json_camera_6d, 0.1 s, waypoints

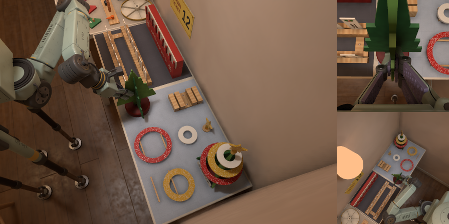R -163 -72 849, 45 22 86, 37 84 -40, 4. Base. Camera 859, 4 -45 -89
{"arm": {"position": [-0.163, -0.072, 0.849], "rotation": [0.809, -0.505, -0.299, 0.373, 0.836, -0.404], "gripper": 0.004}, "base": [0.000, 0.000, 0.000]}

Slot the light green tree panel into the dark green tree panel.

{"arm": {"position": [-0.164, -0.063, 0.868], "rotation": [0.809, -0.504, -0.302, 0.364, 0.833, -0.417], "gripper": 0.000}, "base": [0.000, 0.000, 0.000]}
